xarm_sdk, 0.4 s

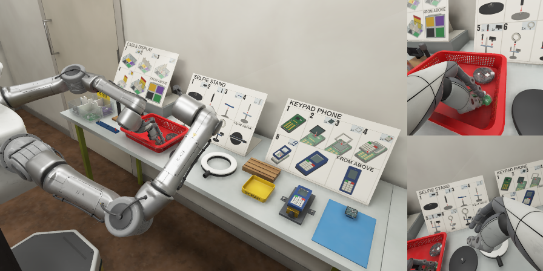R 533 -533 239, 31 64 -71, 90 -44 0, 16, tips 16 35 134, 26 67 135, 7 67 135, -11 43 71. L 576 -301 19, 26 -37 -89, -82 -57 0, 0, tips 17 -41 134, 28 -54 136, 7 -47 76, -11 -43 67. Base. Camera -169 -1055 705, 70 48 -52, 59 -80 5
right.set_servo_cartesian([532.8, -533.0, 238.9, 180.0, -45.1, 64.1])
right.set_gripper_position(130)
right.move_thumb(15.9, 34.7, 134.3)
right.move_index(25.9, 66.6, 135.3)
right.move_middle(7.1, 66.7, 135.4)
right.move_ring(-10.5, 43.0, 71.0)
left.set_servo_cartesian([576.4, -300.7, 19.0, 180.0, -27.0, -55.1])
left.set_gripper_position(0)
left.move_thumb(17.0, -41.0, 134.3)
left.move_index(28.1, -54.0, 135.5)
left.move_middle(7.0, -47.1, 75.8)
left.move_ring(-11.0, -43.2, 67.2)
base.move(0.0, 0.0, 0.0)

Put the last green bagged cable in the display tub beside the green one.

right.set_servo_cartesian([533.0, -533.2, 238.7, 180.0, -45.1, 64.1])
right.set_gripper_position(128)
right.move_thumb(15.9, 34.6, 134.3)
right.move_index(26.0, 65.9, 135.3)
left.set_servo_cartesian([576.0, -300.1, 41.5, 180.0, -27.0, -55.1])
left.move_thumb(18.6, -58.9, 127.8)
left.move_index(20.6, -40.1, 129.2)
left.move_middle(7.0, -47.2, 70.7)
left.move_ring(-11.0, -44.2, 63.2)
base.move(0.0, 0.1, 0.0)
